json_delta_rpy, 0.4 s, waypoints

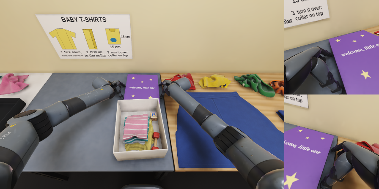R 724 -137 20, 4 41 -91, 99 -13 -1, 70, tips 17 -13 122, 29 104 124, 6 44 75, -13 41 67. L 719 142 14, 0 -42 -91, -100 -7 4, 70, tips 16 12 122, 29 -105 124, 6 -43 75, -13 -40 67. Base. Head 0 49. Camera 128 0 659, 66 0 -75, 0 -100 0

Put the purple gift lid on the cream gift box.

{"right": {"position": {"x": 0.1, "y": 2.4, "z": -2.5}, "thumb": {"thumb_x": -0.3, "thumb_y": -0.4, "thumb_z": 0.9}, "index": {"index_x": -0.1, "index_y": 1.9, "index_z": -0.1}, "middle": {"middle_x": 0.0, "middle_y": 0.0, "middle_z": -0.1}, "ring": {"ring_x": 0.1, "ring_y": 0.0, "ring_z": -0.1}}, "left": {"position": {"x": 0.2, "y": -1.4, "z": -1.6}, "rotation": {"roll": 0.1, "pitch": 0.0, "yaw": 0.0}, "grip": 0.74, "thumb": {"thumb_x": 0.1, "thumb_y": 0.1, "thumb_z": 0.0}, "index": {"index_x": 0.0, "index_y": -0.2, "index_z": -0.1}, "middle": {"middle_x": 0.0, "middle_y": 0.0, "middle_z": -0.1}, "ring": {"ring_x": 0.0, "ring_y": 0.0, "ring_z": 0.1}}, "base": {"forward": 0.1, "left": 0.0, "turn_left": 0.0}, "head": {"pan": -0.1, "tilt": 0.0}}
